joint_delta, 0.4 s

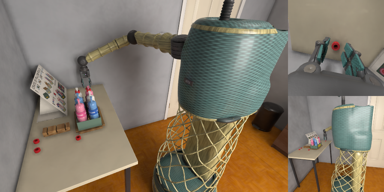R joints 79 85 78 76 93 66 -95, 574 -889 53, 1 0 -100, 100 -9 1, 46. Torso joints 729. Base. Camera 743 433 737, -44 -72 -54, -87 49 5

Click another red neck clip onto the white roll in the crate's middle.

R486487485476516470486492 T501 B500500500
